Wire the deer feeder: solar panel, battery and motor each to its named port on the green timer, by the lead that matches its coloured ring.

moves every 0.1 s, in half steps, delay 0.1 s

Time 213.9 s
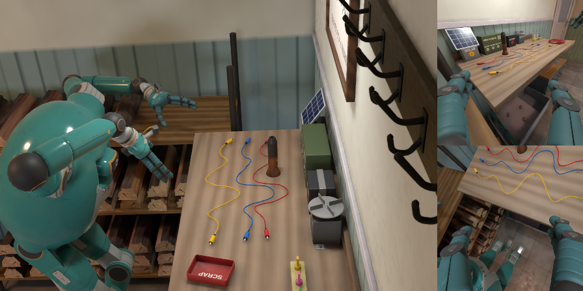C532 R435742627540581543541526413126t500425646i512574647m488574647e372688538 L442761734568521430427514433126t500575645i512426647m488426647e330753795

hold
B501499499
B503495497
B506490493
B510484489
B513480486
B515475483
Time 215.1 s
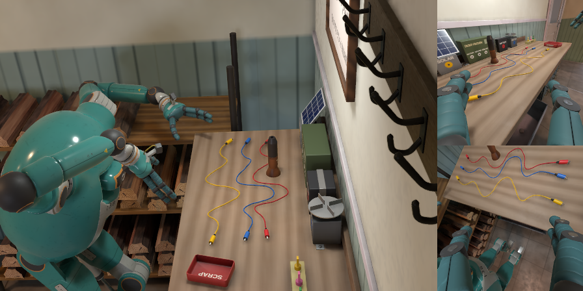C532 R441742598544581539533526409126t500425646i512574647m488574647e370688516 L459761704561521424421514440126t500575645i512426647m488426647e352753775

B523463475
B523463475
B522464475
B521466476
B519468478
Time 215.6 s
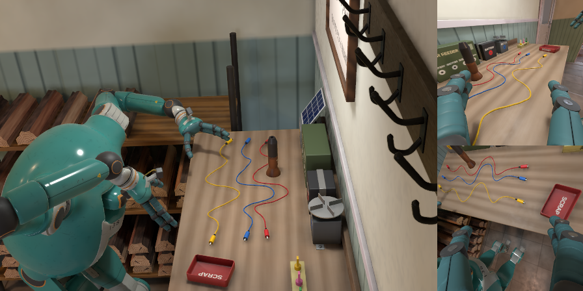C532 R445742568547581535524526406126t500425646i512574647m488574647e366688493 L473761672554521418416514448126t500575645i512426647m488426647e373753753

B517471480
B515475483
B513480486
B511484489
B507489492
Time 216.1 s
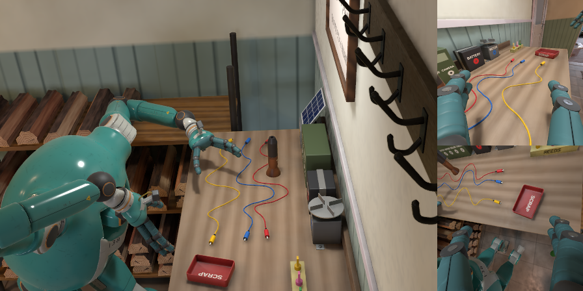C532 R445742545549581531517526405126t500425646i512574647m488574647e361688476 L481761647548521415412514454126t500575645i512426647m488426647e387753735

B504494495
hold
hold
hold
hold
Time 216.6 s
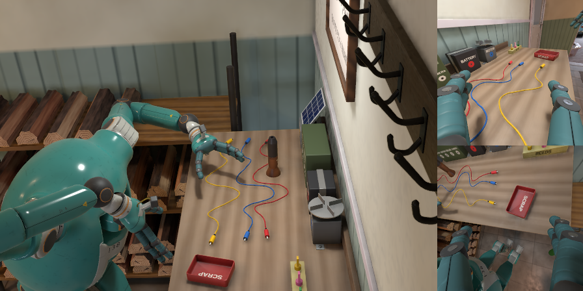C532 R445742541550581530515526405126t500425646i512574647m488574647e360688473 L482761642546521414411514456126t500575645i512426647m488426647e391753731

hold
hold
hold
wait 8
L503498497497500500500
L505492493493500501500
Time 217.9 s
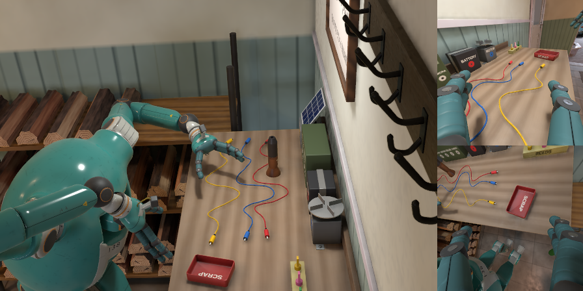C532 R445742541550581530515526405126t500425646i512574647m488574647e360688473 L483761641546521414411514456126t500575645i512426647m488426647e391753731

L508486488489500502500
L511480482484498506500e520504501
L516474478480498507500e524504503
L520470474475498508500e533508501
L525468473471498509500e536518498
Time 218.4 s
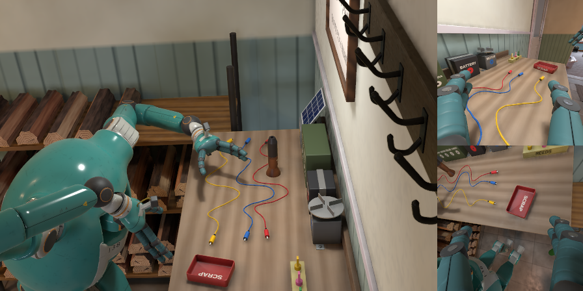C532 R445742541550581530515526405126t500425646i512574647m488574647e360689473 L486755637547510412411503454126t500575645i512426647m488426647e395755731

L529466472468496512500e541520496
L535462473466494516500e546520495
L539464472465494520500e553516494
L540466470464496523500e559512491
L545472469467494529500
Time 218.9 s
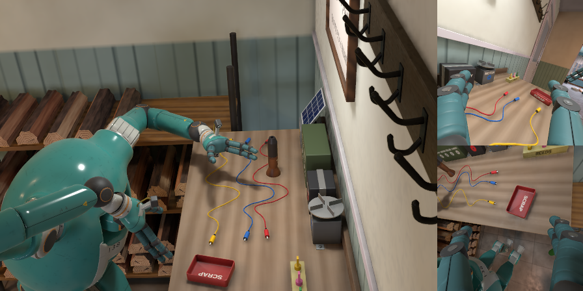C532 R445742541550581530515526405126t500425646i512574647m488574647e360688473 L495745629550490414415476454126t500575645i512426647m488426647e408759730

L549480468468492533500
L552488465472492538500
L554498464476492542500
L554510464481492545500e569492479
L549522462487492549500e568494475
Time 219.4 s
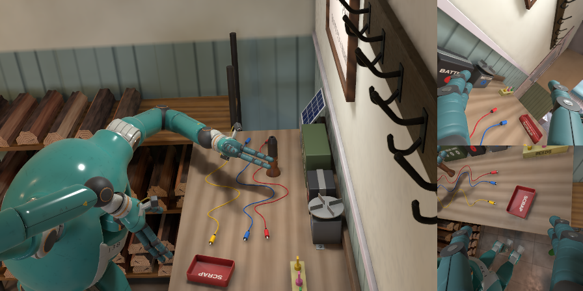C532 R446742541550581530515526405126t500425646i512574647m488574647e360688473 L509741620560486421433437460126t500575645i512426647m488426647e426760726

L544536459492490552500e570482477
L538546462499490554500e568470475
L531552468505490557500e563462477
L520552472509488559500e561452476
L511544480507486560500
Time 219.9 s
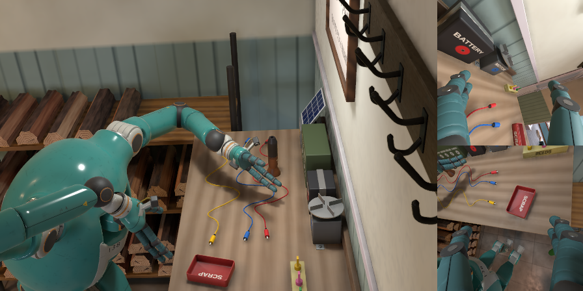C532 R445742541550581530515526405126t500425646i512574647m488574647e360688473 L520753611568516428476413458126t500575645i512426647m488426647e444755720

L508526493500480561500e544426483
L507510508493470562500e534418487
L504492520489462560500e522412489
L505482533486454557500e512408492
L504476544485448553500e499414493
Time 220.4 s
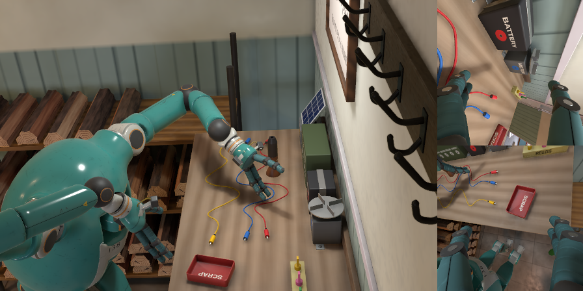C532 R445742541550581530515526405126t500425646i512574647m488574647e360689473 L522757614566550444537413466126t500575645i512426647m488426647e455735716

L500472555483442547500e488418495
L495468565481436543500e476424503
L491462569479434540500e470432502
L486464573478434535500e464444505
L481464575477434531500e458450507
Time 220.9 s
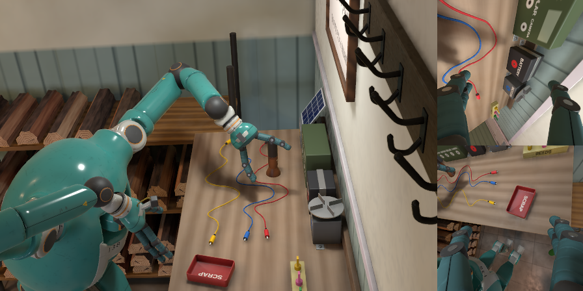C532 R445742541550581530515526405126t500425646i512574647m488574647e360688473 L521748631567568471574435517126t500575645i512426647m488426647e451713715

L474464573475434529500e454456508
L466458577472428529500e447460512
L462462573474432525500e450470512
L463472561476440521500e455482512
L462474554476446518500e454486511
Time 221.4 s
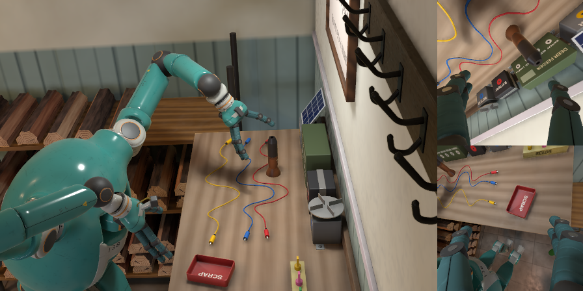C532 R445742541550581530515526405126t500425646i512574647m488574647e360688473 L512739651560579491558464573126t500575645i512426647m488426647e437702717

L463480548478450517500e457492511
L461482544478454514500e460498511
L463484537479460513500e464500510
L467488529484466512500e471500506
L473490524485470510500e478502506
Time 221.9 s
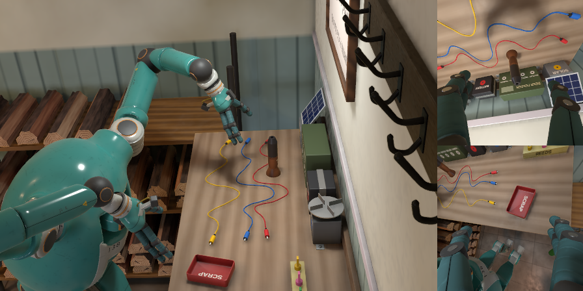C532 R445742541550581530515526405126t500425646i512574647m488574647e360688473 L501735663552586496524489596126t500575645i512426647m488426647e425700721

L477492520488476508500e481504506
L482494513491484508500
L487498509494490505500
L495498504497494503500
hold
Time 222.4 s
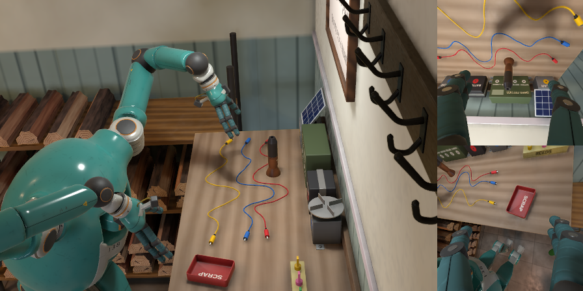C532 R445742541550581530515526405126t500425646i512574647m488574647e360688473 L496733667547588496508500600126t500575645i512426647m488426647e420700722

L500500500500500500500
hold
hold
L504502510501496502500t500494500i500506500m500506500
L506506522500490503500t500488500i500512500m500512500
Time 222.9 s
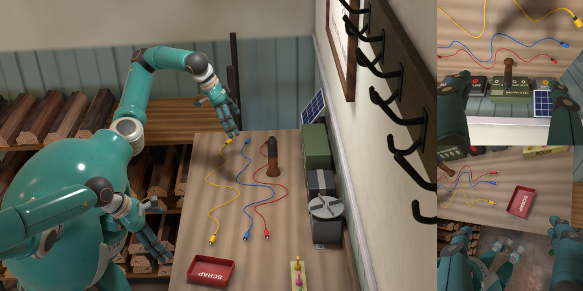C532 R445742541550581530515526405126t500425646i512574647m488574647e360688473 L496733668547588497507500600126t500575646i512426647m488426647e420700722

L506516532500484506500t500488500i500512500m500512500
L507526539501478507500t500490500i500511500m500511500
L510532542499476508500t500493500i500511500m500511500
L510534542499474508500t500495500i500511500m500511500
L510536542501470510500t500495500i500511500m500511500
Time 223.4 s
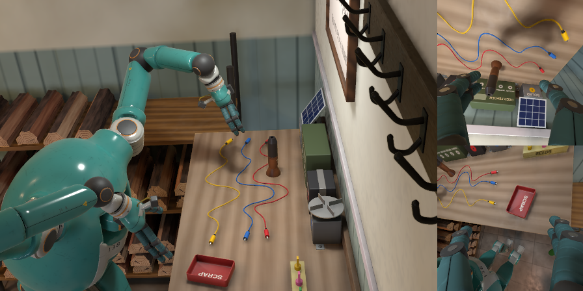C532 R445742541550581530515526405126t500425646i512574647m488574647e360688473 L498739677541591504489501599097t500559646i512445647m488445647e418699721

L508536543499468511500t500494500i500511498m500511498
L508536543496468511500t500493499i500511493m500511493
L510536542496466511500t500492499i500512488m500512488e513504499
L510536542496466511500t500491498i500512486m500512486
L510538542496466511500t500491495i500511490m500511490
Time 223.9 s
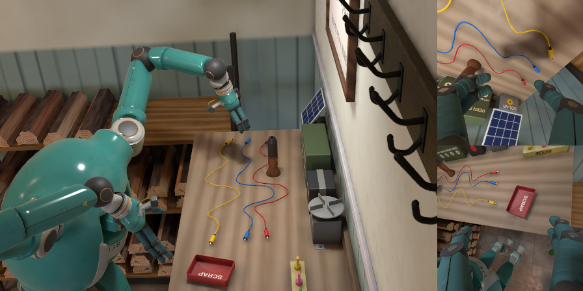C532 R445742541550581530515526405126t500425646i512574647m488574647e360688473 L500749689529595512459501591068t500549645i512464638m488464638e420698721

L510536542495466510500t500491492i500511495m500511495
L510536542495466510500t500490488i500509498m500509498
L510536542494466508500t500488489i500506500m500506500
L511536543494468508500t500490492
L510534545494468508500t500493496
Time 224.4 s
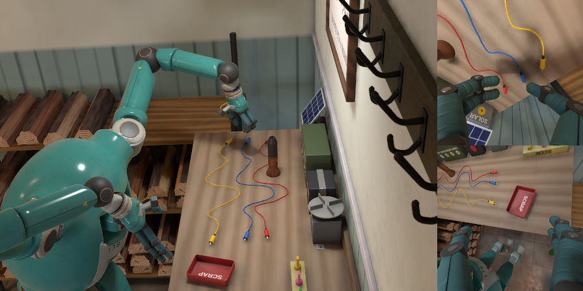C532 R445742541550581530515526405126t500425646i512574647m488574647e360688473 L502759701516598513433501574038t500532632i512477631m488477631e424699720

L508536543492470507500t500495499i500501500m500501500
L509538540492472507500t500495500
L509540537494474505500
L506540532494478505500t500497500
L504538523494482502500
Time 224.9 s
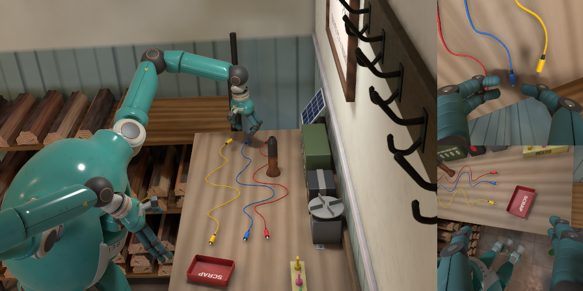C532 R445742541550581530515526405126t500425646i512574647m488574647e360688473 L504770712507599509416501554029t500524629i512478631m488478631e428700720

L502530514496486501500
L501520504498492501500
L501512502500496500500
L501506502500498500500
hold
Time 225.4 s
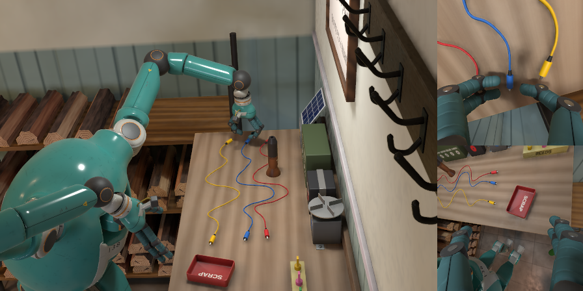C532 R446742541550581530515526405126t500425646i512574647m488574647e360688473 L505776715505600507411501546028t500523629i512478631m488478631e431702720

hold
L499516498500496500500
L502530499501494502500
L502532499501496502500
L500528500
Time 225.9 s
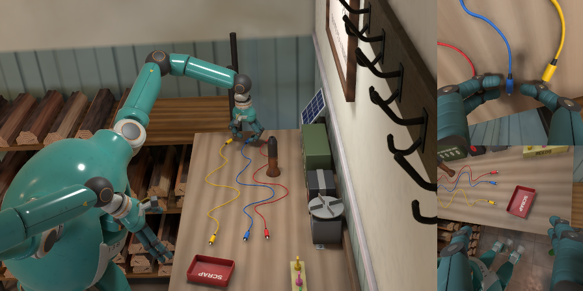C532 R445742541550581530515526405126t500425646i512574647m488574647e360688473 L505780714503600507410500543028t500523629i512478631m488478631e432702720

L500524500
L500520500
hold
L498506501500498500500
Li500499501
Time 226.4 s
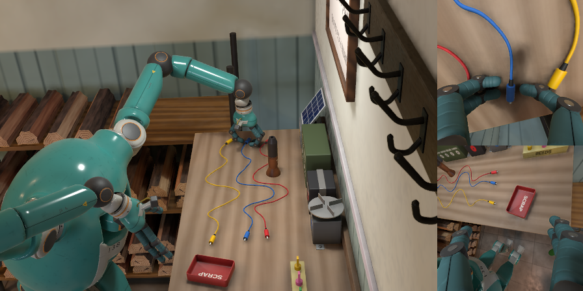C532 R445742541550581530515526405126t500425646i512574647m488574647e360688473 L505784714504600507410501543027t500523629i512479630m488478631e433703720

hold
Lt500497500i500503501m500504500
Lt500496500i500504501m500505500
L498504501t500496500m500505500
Lt500497500i500504501m500505500
Lt500497500i500504501m500505500
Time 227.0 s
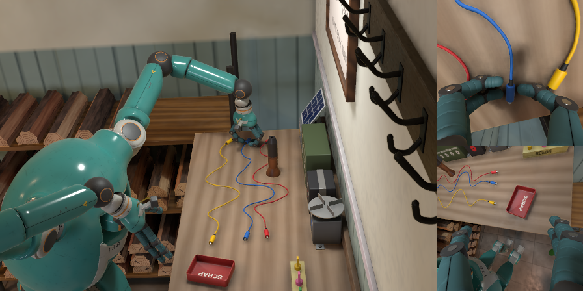C532 R445742541550581530515526405126t500425646i512574647m488574647e360688473 L505784714504600507409501542020t500519629i512482629m488483631e433703720

Li500504501m500505500
Lt500497500i500504501m500505500
Lt500497500i500504501m500505500
Lt500496500i500504501m500505500
Lt500502501i500504501m500500499
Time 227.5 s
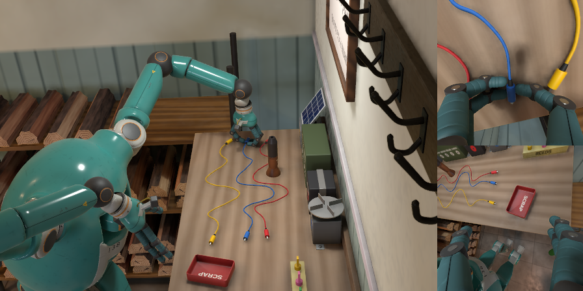C532 R445742541550581530515526405126t500425646i512574647m488574647e360688473 L505784714504600507409501542010t500516629i512488630m488489631e433703720

Li500504501m500499500
Lt500498499i500501500m500503499
Lt500491496i500503498m500508497
Lt500486493i500507496m500511494
Lt500486492i500509495m500512493
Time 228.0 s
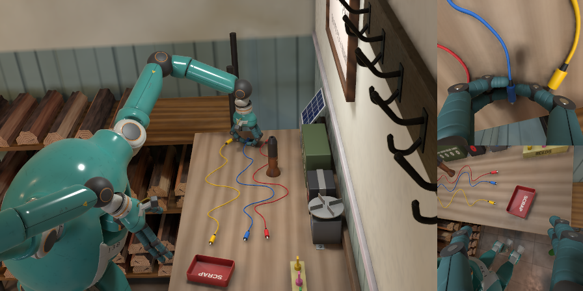C532 R445742541550581530515526405126t500425646i512574647m488574647e360688473 L505784714504600507409501542007t500514629i512490629m488490631e433703720

L498500501i500510495
L500492500m500513493
L502480499500502500500
L508464493499510496500
L517456486498520491500
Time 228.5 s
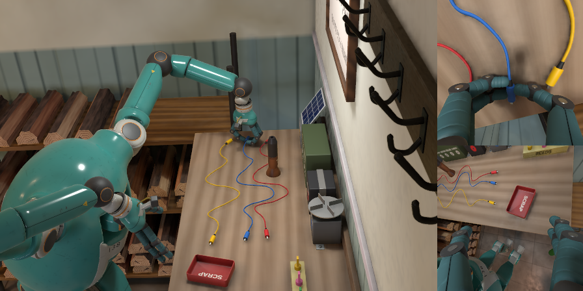C532 R446742541550581530515526405126t500425646i512574647m488574647e360688473 L505782714504600507410501543006t500513628i512491629m488490631e433703720

L539460466495534488500
L562472446493548485500
L578484435487560482500
L584490432483568480500
L584494432479570481500
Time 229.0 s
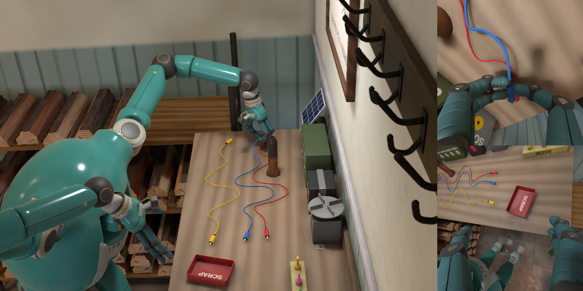C532 R446742541550581530515526405126t500425646i512574647m488574647e360688473 L520773702518598495437516576006t500513629i512491629m488490631e437705719

L583496431477572483500
L574500420477572486500
L561506412478566490500
L537512418481554493500e561530463
L515514426483540496500
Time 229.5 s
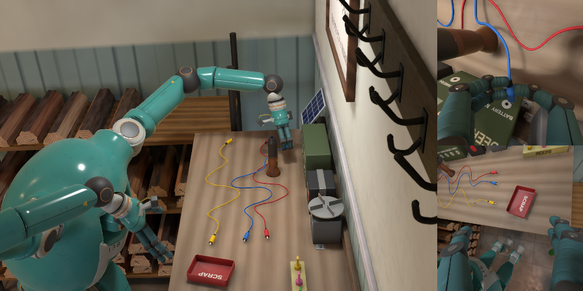C532 R446742541550581530515526405126t500425646i512574647m488574647e360688473 L540773680515592463496538592006t500513629i512491629m488490631e456717713

L502510448490526498500
L498510467494514500500
L498506483497506500500
L499504490
L499502496500502500500
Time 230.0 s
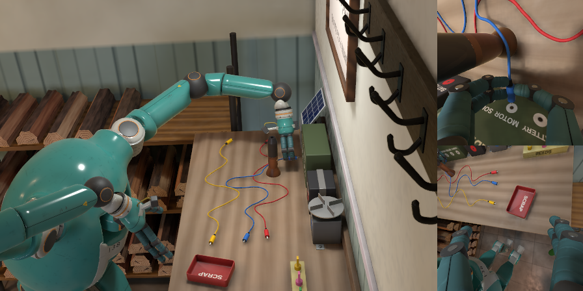C532 R446742541550581530515526405126t500425646i512574647m488574647e360688473 L541776669509589455513544589006t500513629i512491629m488490631e463720708

hold
hold
hold
L498498501500504500500
L498498504500506503500
L504500502
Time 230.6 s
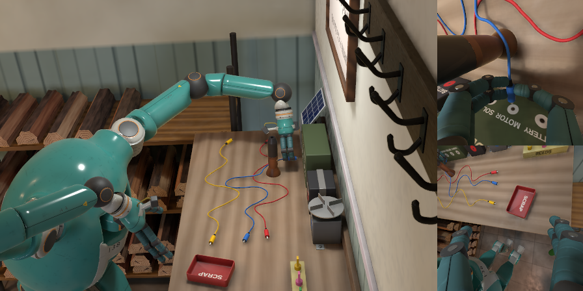C532 R445742541550581530515526405126t500425646i512574647m488574647e360688473 L540776669507589455515544588006t500513629i512491629m488490631e463720708

L510500499
L511500498
L510500499
L510500499
L513500499
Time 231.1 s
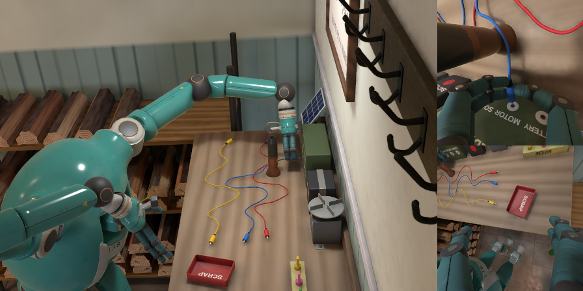C532 R445742541550581530515526405126t500425646i512574647m488574647e360688473 L543776669506589454515544588006t500513629i512491629m488490631e465722706

L514500501
L514500501502500499500
L516500500
L517500498
L519500497
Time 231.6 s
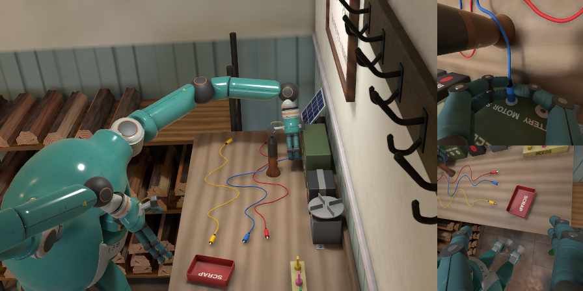C532 R445742541550581530515526405126t500425646i512574647m488574647e360688473 L546776669506589455516544589006t500513628i512491629m488490631e468723703

L519500497
hold
L514502498
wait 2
L507502499t500489494i500508496m500511494
L500500500500500500500t500497497i500500498m500502497
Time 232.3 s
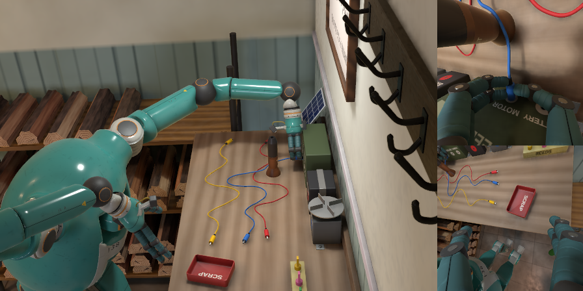C532 R445742541550581530515526405126t500425646i512574647m488574647e360688473 L547776669506589455516544589006t500513628i512490630m488490631e470724701

Lt500506501i500491500m500491499
L500500500t500510503i500489501m500490500
L498490504t500511503i500488501m500488500
L494480511500498500500t500507501i500493501m500493501
L488470523506490500500t500502499i500497500
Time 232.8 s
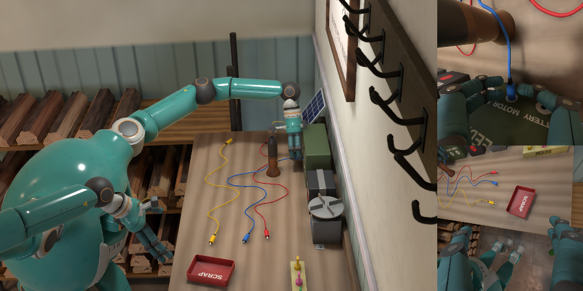C532 R446742541550581530515526405126t500425646i512574647m488574647e360688473 L547775669506589455516544589024t500521630i512481630m488481630e469723702

L481464536511480501500
L469470556517464501500
L459482575522450504500
L453496586525442507500
L454506588528438510500
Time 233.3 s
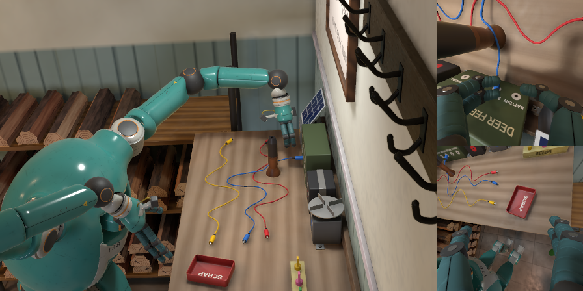C532 R445742541550581530515526405126t500425646i512574647m488574647e360688473 L540768682515594469491533594029t500524629i512478630m488478631e458716711

L456508589527436513500
L457508588524436516500
L460514582520444517500
L465520570516454515500
L478526545511470512500
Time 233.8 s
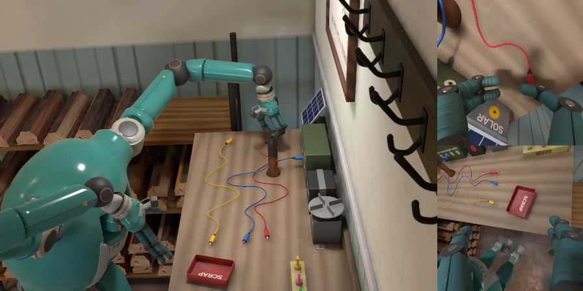C532 R445742541550581530515526405126t500425646i512574647m488574647e360688473 L527770706512599500437508577029t500524629i512478630m488478631e447711716

L488528523505482509500
L497522508503490503500
L500510503501496502500
hold
L500500500500500500500
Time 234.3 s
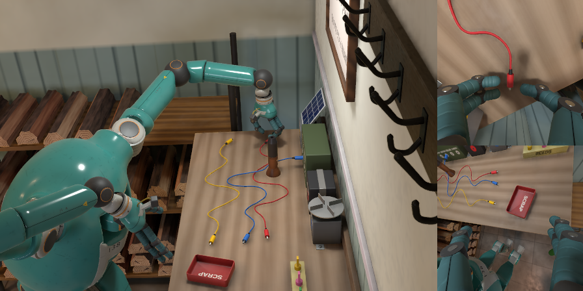C532 R445742541550581530515526405126t500425646i512574647m488574647e360688473 L524776713505600506424500565029t500524629i512478630m488478631e447712716

hold
hold
L499516498
L500532497500498500500
L500536497
L500530500
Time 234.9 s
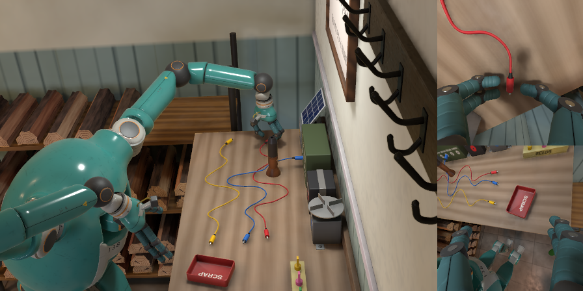C532 R445742541550581530515526405126t500425646i512574647m488574647e360688473 L524780713505600506424500565029t500524629i512478630m488478631e448712716

L498524501
L499518498
L499510498
L500506500i500500501
hold
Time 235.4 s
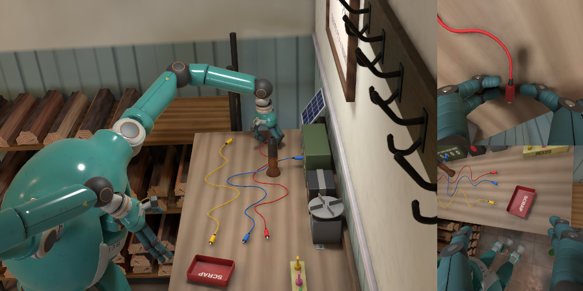C532 R445742541550581530515526405126t500425646i512574647m488574647e360688473 L524784713506600506424500565028t500523629i512478629m488478631e448713716

hold
L500504500t500495501i500503502m500504500
Li500504501m500505500
Lm500505500
L498504501t500497500i500504501m500505500
Li500504501m500505500
Lt500497500i500504501m500505500
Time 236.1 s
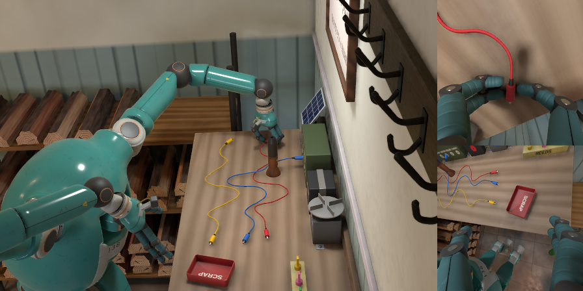C532 R445742541550581530515526405126t500425646i512574647m488574647e360688473 L524784713505600506424500565019t500519629i512483630m488483631e448713716

Lt500497500i500504501m500505500
Lt500496500i500504501m500505500
Li500504501m500505500
Lt500502500i500504501m500500499
Li500504500m500499499
